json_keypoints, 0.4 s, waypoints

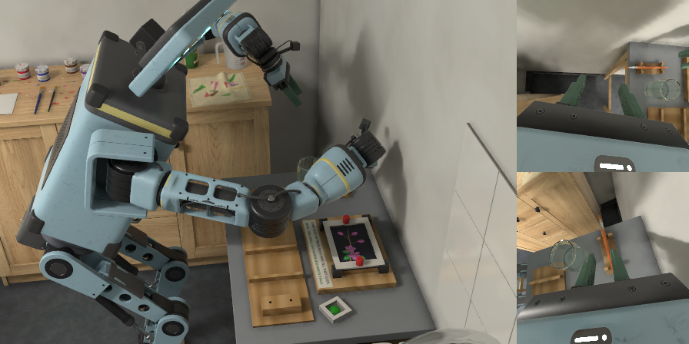R 629 -45 104, -10 70 -70, 99 -1 -14, 27. L 536 213 183, 55 -10 -83, -17 -99 0, 60. Base. Camera 284 -1507 1160, 6 81 -58, 99 -10 -4
{"right": {"points": [640.8, -129.5, 188.2, 605.6, -44.8, 107.3, 652.6, -45.1, 100.4]}, "left": {"points": [469.5, 225.4, 282.6, 528.8, 173.9, 183.4, 542.5, 253.0, 183.0]}, "base": [0.0, 0.0, 0.000]}

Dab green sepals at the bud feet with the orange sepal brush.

{"right": {"points": [643.5, -76.4, 123.8, 601.2, 5.9, 43.9, 648.0, 9.5, 36.9]}, "left": {"points": [469.4, 225.5, 282.4, 528.7, 174.0, 183.2, 542.4, 253.1, 182.8]}, "base": [-0.1, -0.1, 0.000]}
